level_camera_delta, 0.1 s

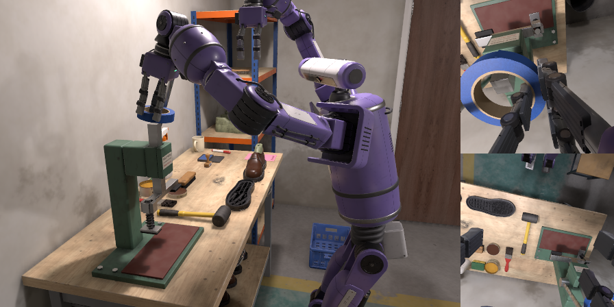R 79 65 1297, 0 100 0, -27 0 -96, 128. L -235 195 1057, -33 94 8, -24 -1 -97, 14. Camera 718, -1 30 95, 100 2 0

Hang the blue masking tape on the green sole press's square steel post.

R500500500500500500501 L488521509499500495486
